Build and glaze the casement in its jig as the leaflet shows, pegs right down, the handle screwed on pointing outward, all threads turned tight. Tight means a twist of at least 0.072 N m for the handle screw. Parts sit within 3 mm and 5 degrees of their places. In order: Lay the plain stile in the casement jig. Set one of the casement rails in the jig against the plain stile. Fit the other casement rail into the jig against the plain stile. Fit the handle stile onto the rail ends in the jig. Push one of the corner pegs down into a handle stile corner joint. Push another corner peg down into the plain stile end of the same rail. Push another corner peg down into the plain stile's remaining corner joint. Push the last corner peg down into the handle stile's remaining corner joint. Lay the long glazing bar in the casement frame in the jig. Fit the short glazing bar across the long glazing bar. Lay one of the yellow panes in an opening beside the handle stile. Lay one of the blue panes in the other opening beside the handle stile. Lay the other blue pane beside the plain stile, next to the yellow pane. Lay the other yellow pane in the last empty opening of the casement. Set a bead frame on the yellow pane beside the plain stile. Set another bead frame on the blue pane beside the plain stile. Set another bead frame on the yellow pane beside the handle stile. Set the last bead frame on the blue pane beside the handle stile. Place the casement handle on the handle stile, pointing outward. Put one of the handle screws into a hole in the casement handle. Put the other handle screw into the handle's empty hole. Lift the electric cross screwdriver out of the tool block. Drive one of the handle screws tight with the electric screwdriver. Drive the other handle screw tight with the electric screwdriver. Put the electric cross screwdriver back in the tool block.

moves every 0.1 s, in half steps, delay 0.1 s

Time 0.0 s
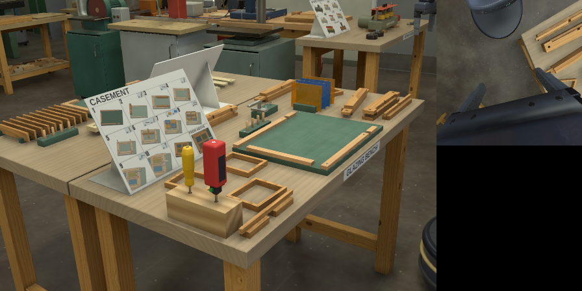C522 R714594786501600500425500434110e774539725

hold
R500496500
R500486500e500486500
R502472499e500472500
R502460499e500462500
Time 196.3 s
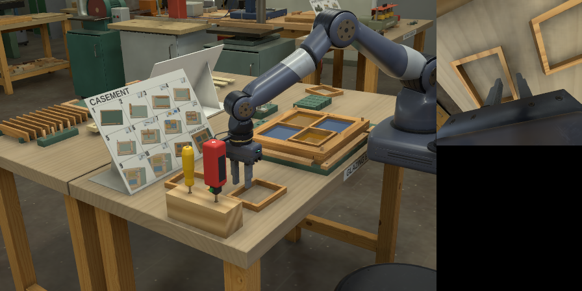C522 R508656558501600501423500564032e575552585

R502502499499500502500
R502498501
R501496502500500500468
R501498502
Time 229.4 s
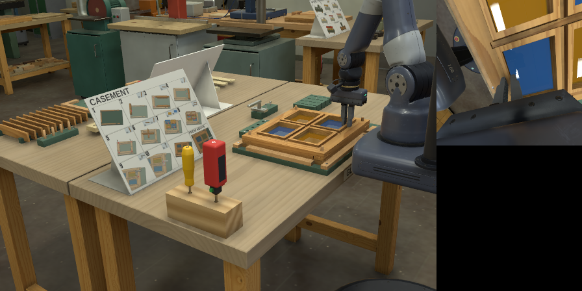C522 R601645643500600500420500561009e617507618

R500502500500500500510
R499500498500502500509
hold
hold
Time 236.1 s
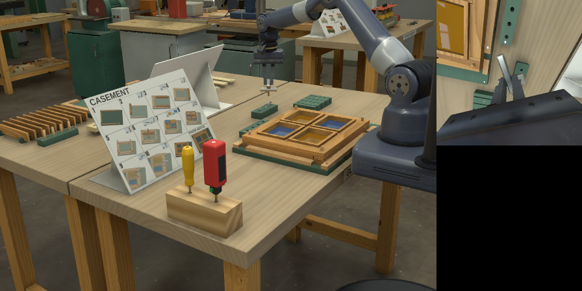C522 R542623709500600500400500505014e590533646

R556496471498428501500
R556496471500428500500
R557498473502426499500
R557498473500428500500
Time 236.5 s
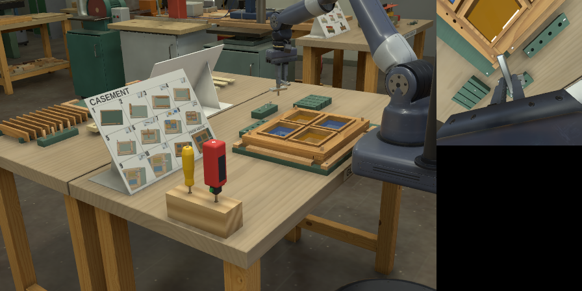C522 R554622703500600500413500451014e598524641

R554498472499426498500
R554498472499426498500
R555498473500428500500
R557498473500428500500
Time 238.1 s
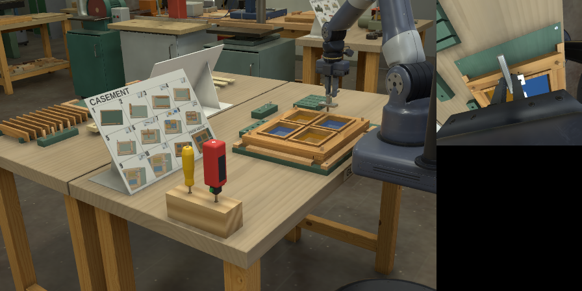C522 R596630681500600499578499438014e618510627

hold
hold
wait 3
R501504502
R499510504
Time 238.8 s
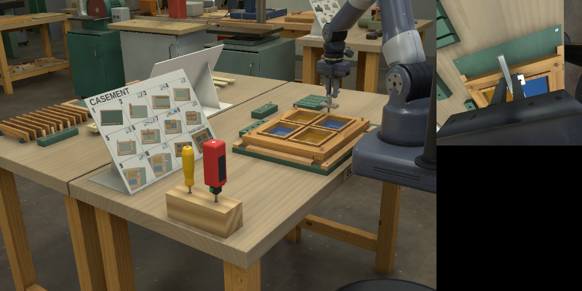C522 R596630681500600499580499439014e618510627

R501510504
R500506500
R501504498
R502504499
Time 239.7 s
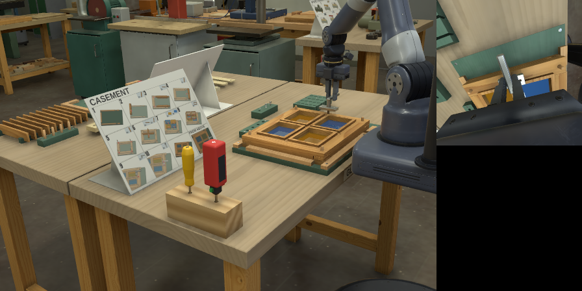C522 R596633682500600499580499439014e617511629

R502516499
R500518500
R499514498
R499510498
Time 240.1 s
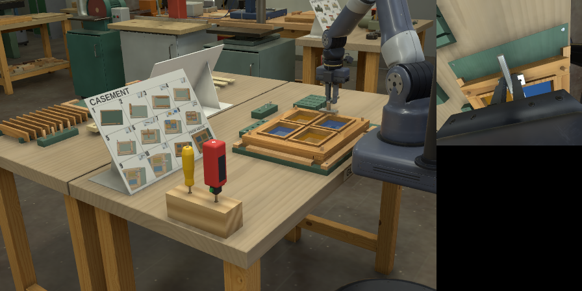C522 R596636682500600499580499439014e616512631

R500508500
hold
hold
R502500499500500500510
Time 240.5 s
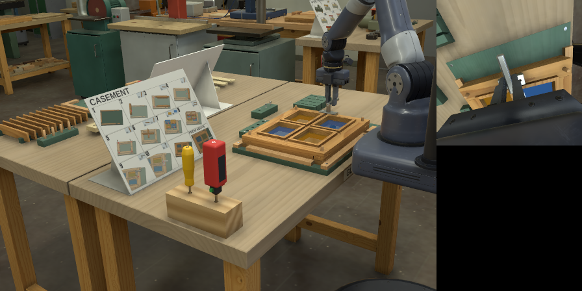C522 R596638682500600499580499439014e616513633

R500498500500500500509
hold
hold
hold
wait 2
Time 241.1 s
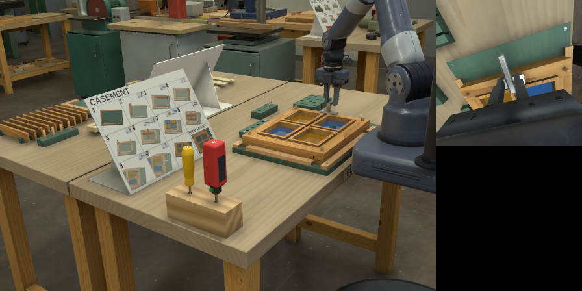C522 R596638682500600499580499439023e616513633

R500482500
R495466504500502500508
R478464517500506500500
R460472533500510500500
R436482552500516500500
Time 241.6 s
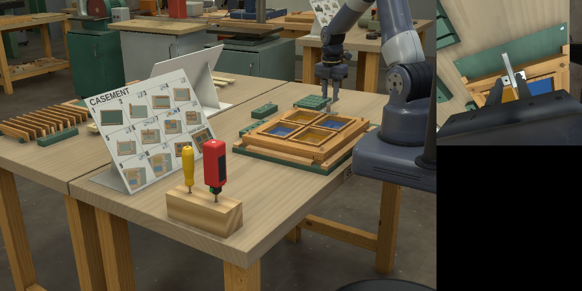C522 R594632684500600499578499438031e616512630

R420486567500522500500
R411492574500524500500
R411498574501524502500
R407500575501524502500
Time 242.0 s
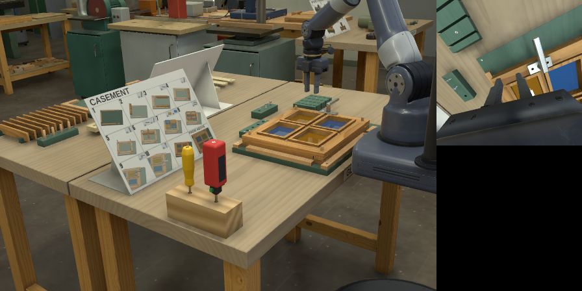C522 R577629697501600499568499427031e608518638

R409500575500524500500
R411504572502524499500
R415510571502524501500
R421526565501520502500
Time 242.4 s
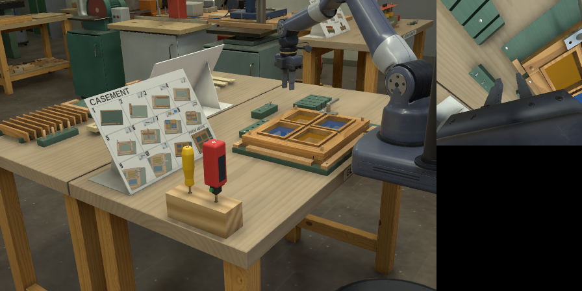C522 R557630714501600499554499416031e597532650

R435542555501516502500
R449550540502514501500
R465546529502510501500
R478534519502506501500
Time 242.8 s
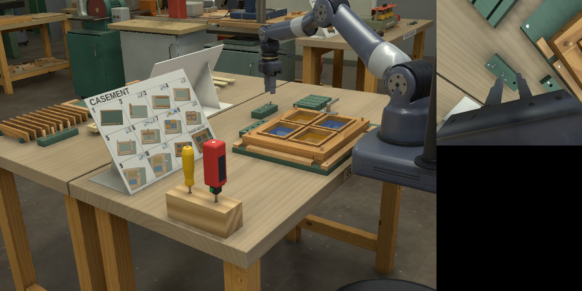C522 R542638726501600499541499409031e587552660

R489522512
R495510506
hold
hold
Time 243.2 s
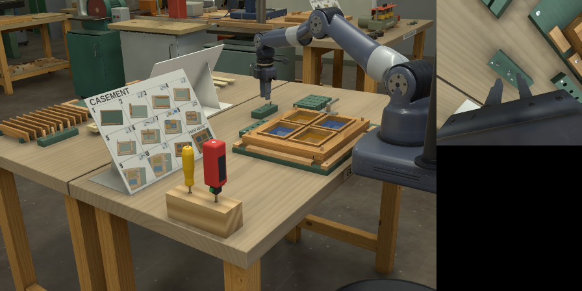C522 R539644729501600500539500408031e585560662

hold
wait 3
R501516498500502500500
R501532498
R501534498498500501500
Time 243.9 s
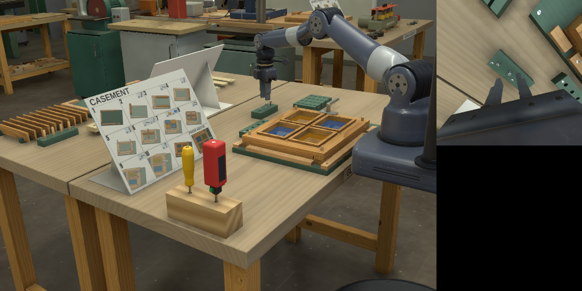C522 R539645729500600500539500408031e585560662

R501522498
R502512499
hold
hold
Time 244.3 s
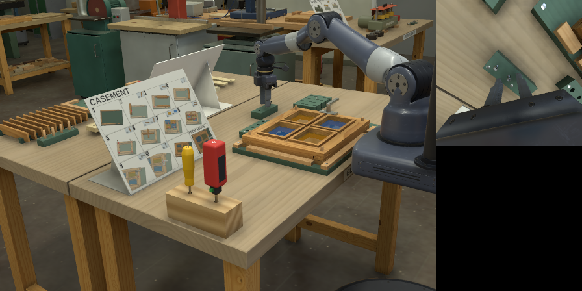C522 R539651729500600499539499408031e584563663

R501498498500500500469
hold
hold
hold
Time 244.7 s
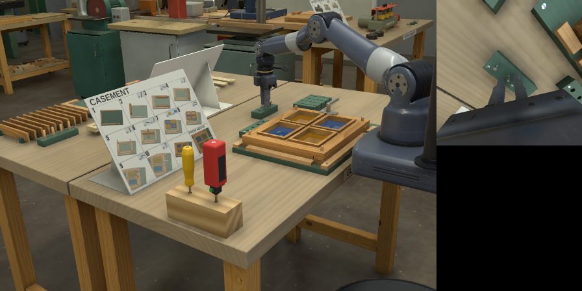C522 R539651729500600499539499408016e584563663

hold
hold
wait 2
R502480499
R503460497
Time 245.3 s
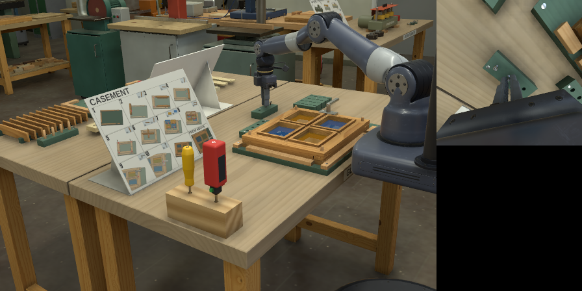C522 R539651729500600499539499408008e584563663

R510448491500506500500
R521444479500512500500
R537440464500522500500
R552438449500532500500
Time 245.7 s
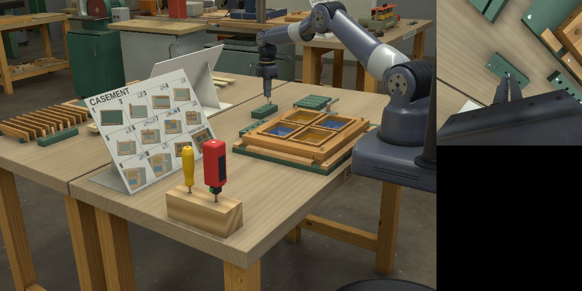C522 R542640726500600500533500405008e586555661

R565456437500538500500
R575478428499544498500
R583490419498550499500
R586496416498552501500
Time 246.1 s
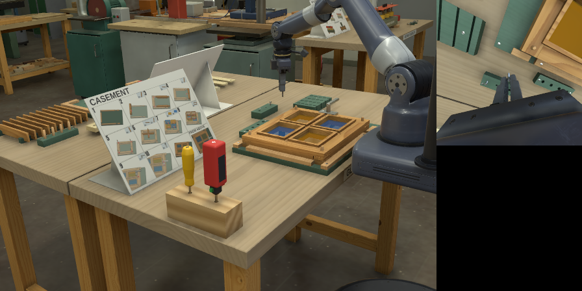C522 R556632712500600500502500400008e595534650

R586498416500552500500
R584500417499550498500
R579504422498546499500
R570508432498542501500
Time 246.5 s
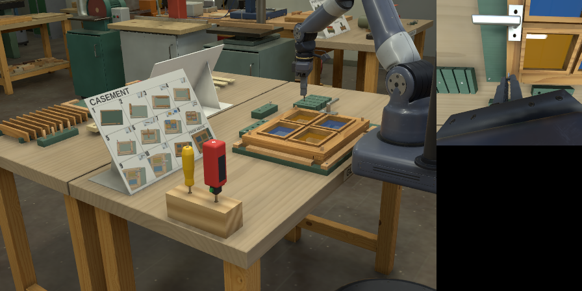C522 R574632694500600500464500407008e606519638

R558512443500536500500
R546514457499526498500
R531512470498518499500
R521508479500512500500
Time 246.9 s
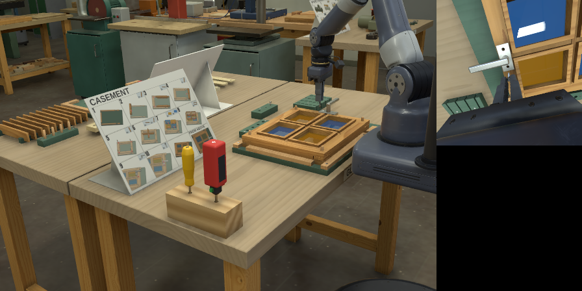C522 R586634683500600500442500418008e612513632

R510502491500506500500
R503500497
hold
hold
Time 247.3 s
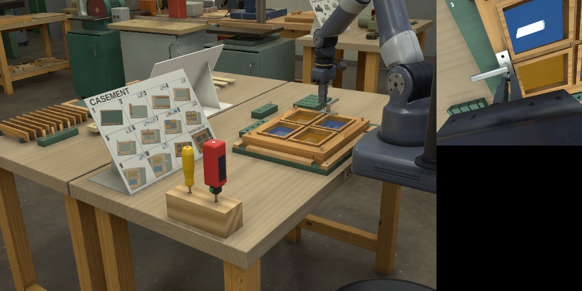C522 R588635681500600500439500421008e613513630

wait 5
R502502499502500501500
R502506501504500505500
R501508502504500505500
R501508502
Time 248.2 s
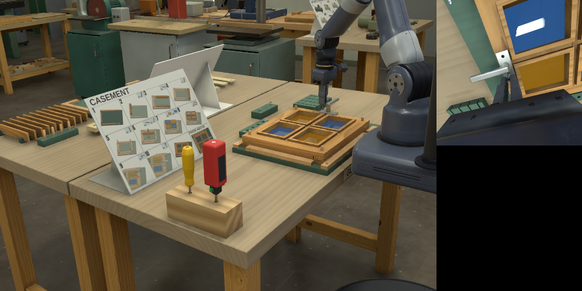C522 R588636681498600501439500421008e613513631

R500510500
R502510499
R501508498
R501508498
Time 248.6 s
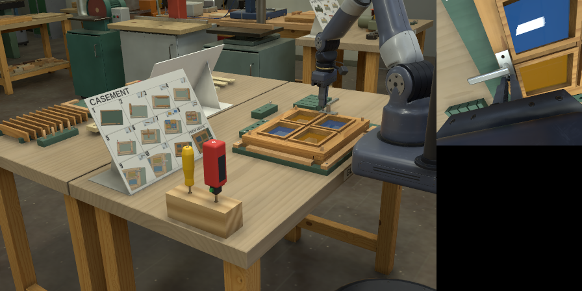C522 R588638681497600502439500421008e613513632

R500510500
R500510500
R500508500
R500510500
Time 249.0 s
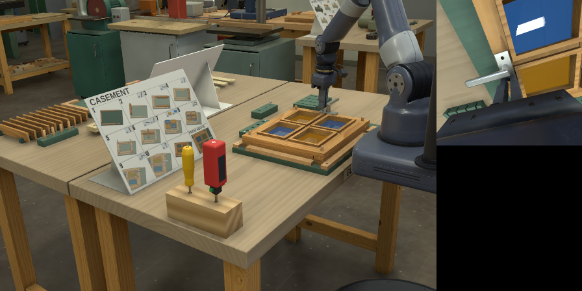C522 R588640681498600502439500421008e612514633

R500510500
R500508500
R502504499
R502502499
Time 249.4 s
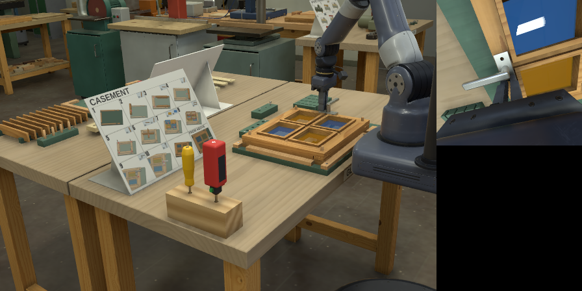C522 R588642681498600502439500421008e611515635

hold
hold
hold
R500498500500500500510
R502498499500500500509
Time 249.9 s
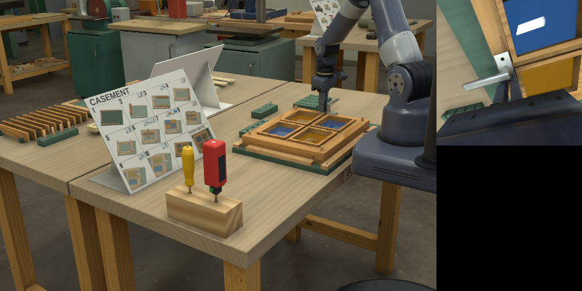C522 R588643681497600502439500421008e611515635

hold
hold
R500500500
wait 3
R497488505
R492478515500500500514
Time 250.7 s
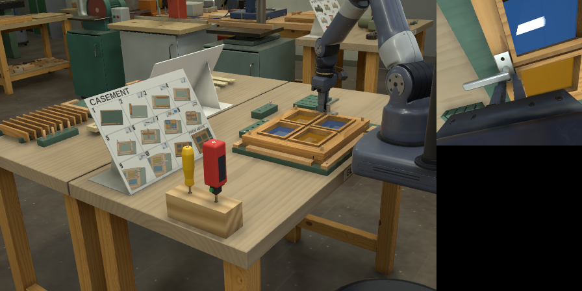C522 R588642681497600502439500421017e611515635

R478482538
R464494563
R450500586498500499500
R443500598
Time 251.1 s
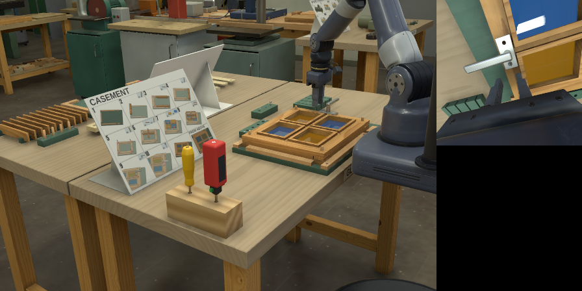C522 R583639690498600502439500421031e610517638

R439500604499500498500
R435500605499500498500
R429500598499500498500
R422498590
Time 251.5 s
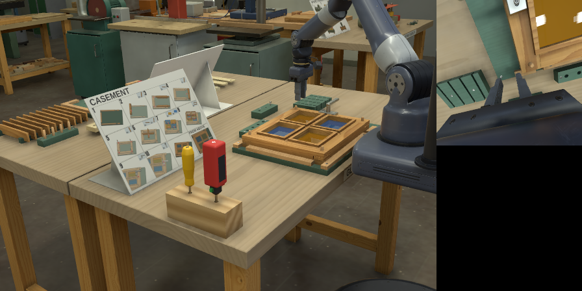C522 R570640712499600500439499421031e602531651

R417498581
R421498571
R435502555
R453508539
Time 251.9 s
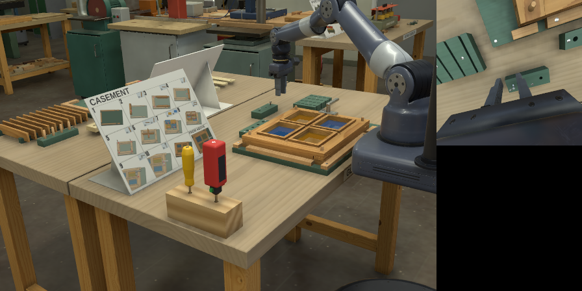C522 R552640730500600499439500421031e592550662

R473516522
R490520509
hold
R500502500
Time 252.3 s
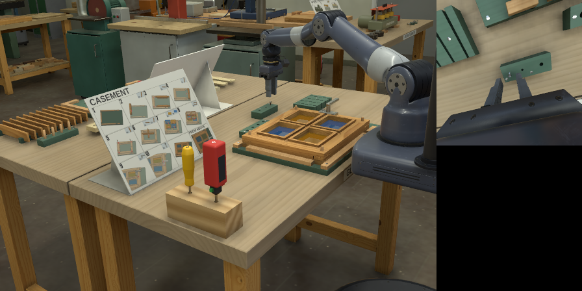C522 R546644736500600500439500421031e588563666

hold
hold
hold
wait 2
R501516498499498498500
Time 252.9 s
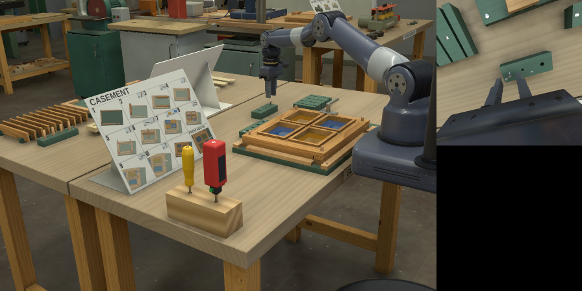C522 R545644736500600500439500421031e588563666

R503532497
R501534498
R502524499
hold
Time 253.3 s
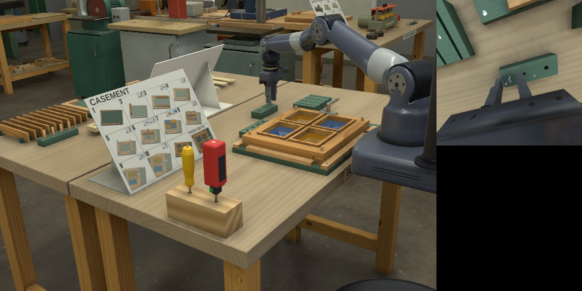C522 R546650736501600500440500420031e587566666

R501502498
R501498498500500500469
hold
hold
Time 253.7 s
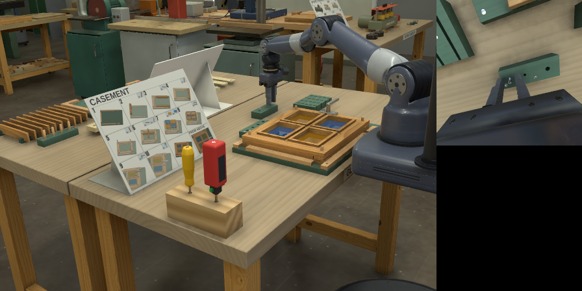C522 R546651736501600500440500420022e587567667

hold
hold
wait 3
R502480499
R502460499
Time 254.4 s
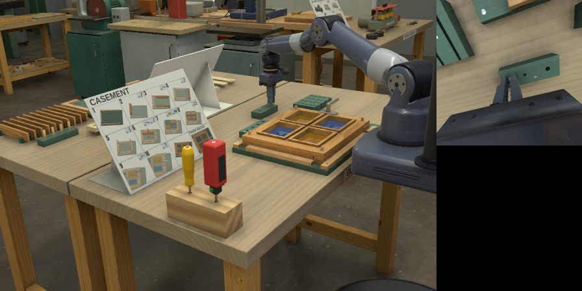C522 R546651736501600500440500420008e587567667

R501438498
R501422498
R501402498
R505398494
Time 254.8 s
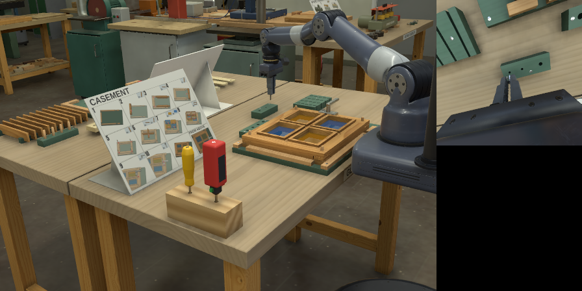C522 R546639736501600500440500420008e588561665

R515414481
R531444464
R548472444
R562490428
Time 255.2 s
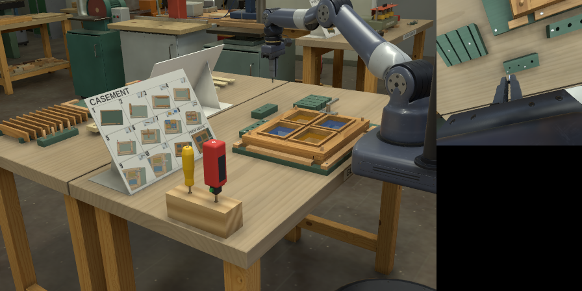C522 R549621732501600500440500420008e592548660

R573496414
R581498407
R586498402
R585498400
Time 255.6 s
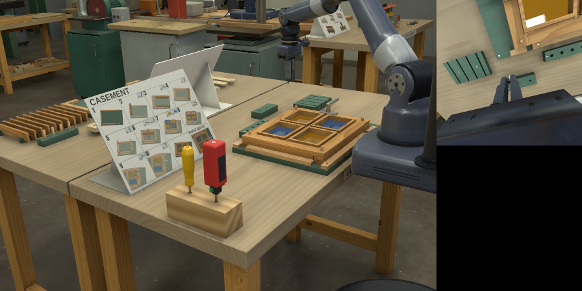C522 R564620714500600500440500420008e602526646

R583498400
R587500399
R586500402
R582500405
